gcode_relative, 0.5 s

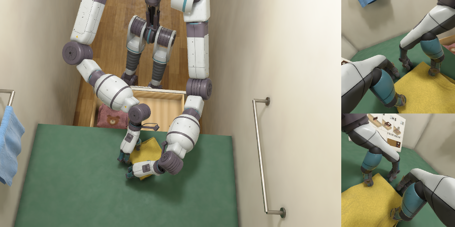R 648 213 830, 4 15 -99, 97 -25 0, 64, tips 21 16 153, 30 100 155, 6 100 155. L 709 287 829, -12 -10 -99, -60 80 -1, 64, tips 21 -16 153, 30 -100 155, 6 -100 155. Base. Camera 1155 445 2385, -46 -8 -88, -38 92 11

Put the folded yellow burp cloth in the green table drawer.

T1 G91 G1 X-0.3 Y-0.4 Z-5.1 A0.0 B0.0 C0.0 S64.1
T2 G91 G1 X0.9 Y0.0 Z-4.7 A0.0 B0.0 C0.0 S63.9
